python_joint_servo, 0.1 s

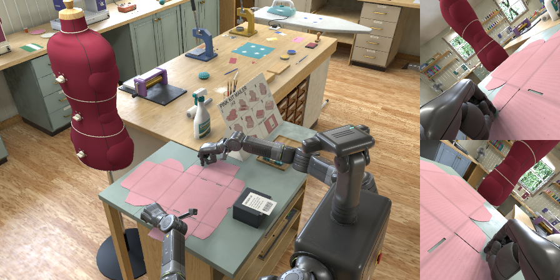R joints 68 37 -55 58 64 -40 -2, 730 -299 852, 27 7 -96, 93 24 28, 0, tips 21 44 80, 18 48 125, 6 43 74, -10 41 66, -22 39 60. L joints 67 30 -73 83 15 -42 59, 683 86 851, 45 -12 -89, -85 23 -46, 0, tips 21 -44 80, 17 -48 124, 6 -44 74, -10 -40 67, -22 -38 60. Torso joints 241. Base. Camera -94 731 1920, 49 -65 -58, -81 -59 -2
right.servo_j([1.192, 0.644, -0.963, 1.007, 1.123, -0.691, -0.034])
right.gripper.move(0.000)
right.move_thumb(0.021, 0.044, 0.080)
right.move_index(0.018, 0.048, 0.125)
right.move_middle(0.006, 0.043, 0.074)
right.move_ring(-0.010, 0.041, 0.066)
right.move_little(-0.022, 0.039, 0.060)
left.servo_j([1.176, 0.515, -1.271, 1.447, 0.268, -0.726, 1.023])
left.gripper.move(0.000)
left.move_thumb(0.021, -0.044, 0.080)
left.move_index(0.017, -0.048, 0.124)
left.move_middle(0.006, -0.044, 0.074)
left.move_ring(-0.010, -0.040, 0.067)
left.move_little(-0.022, -0.038, 0.060)
torso.move(0.241)
base.move(0.000, 0.000, 0.000)

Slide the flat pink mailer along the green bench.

right.servo_j([1.179, 0.652, -0.966, 1.035, 1.101, -0.690, -0.004])
right.move_thumb(0.022, 0.045, 0.081)
right.move_index(0.017, 0.048, 0.124)
right.move_middle(0.006, 0.043, 0.075)
left.servo_j([1.168, 0.511, -1.269, 1.449, 0.255, -0.730, 1.029])
left.move_thumb(0.022, -0.044, 0.080)
left.move_index(0.017, -0.048, 0.125)
left.move_ring(-0.010, -0.040, 0.066)
